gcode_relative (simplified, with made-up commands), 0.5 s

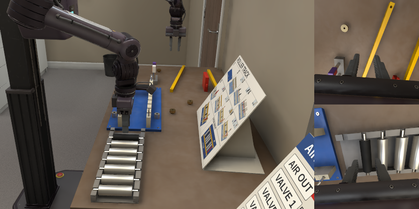R 389 -374 61, 0 0 -100, 0 -100 0, 37. L 584 397 144, 0 0 -100, 100 0 0, 32. Base. Camera 492 -1306 573, 0 91 -42, 100 1 3

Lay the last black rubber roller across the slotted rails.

T1 G91 G1 X0.1 Y0.6 Z-37.9
